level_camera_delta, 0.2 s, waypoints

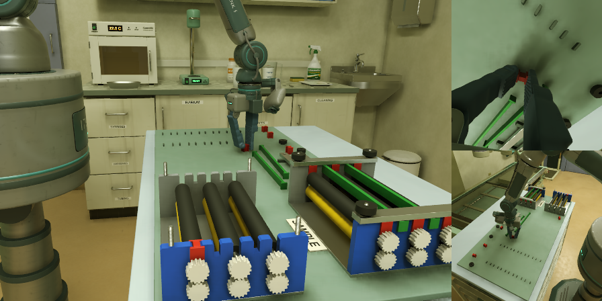R 66 268 975, 0 100 0, 86 0 50, 16. Base. Camera 296, 0 28 96, 100 -1 0

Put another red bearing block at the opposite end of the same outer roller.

R491462476500500500494 B501499500
